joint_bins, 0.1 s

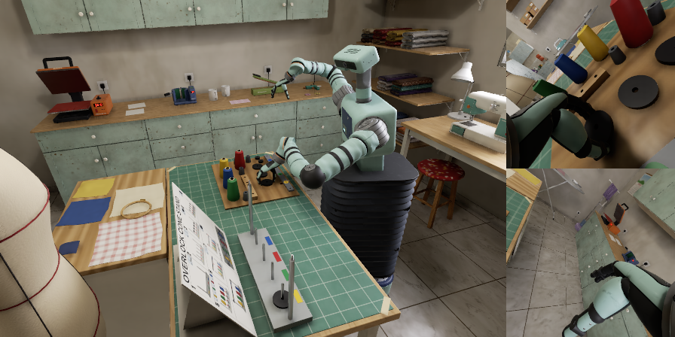R joints 140 116 -107 128 -130 103 -150, 400 -400 1141, 0 0 -100, 91 -42 0, 81, tips 13 -10 103, 18 89 104, 3 90 105. L joints 66 46 -65 117 75 -121 138, 488 126 881, 0 0 -100, -95 -32 0, 49, tips 12 -8 104, 21 -70 105, 5 -70 105. Torso joints 230. Base. Camera 488 1316 1607, 5 -88 -48, -100 -3 -4

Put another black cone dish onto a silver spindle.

128 128 128 128 128 128 128 255 128 128 128 128 128 128 128 128 128 129 133 130 132 133 127 128 111 128 128 128 128 128 128 128 128 128 128 128 128 128
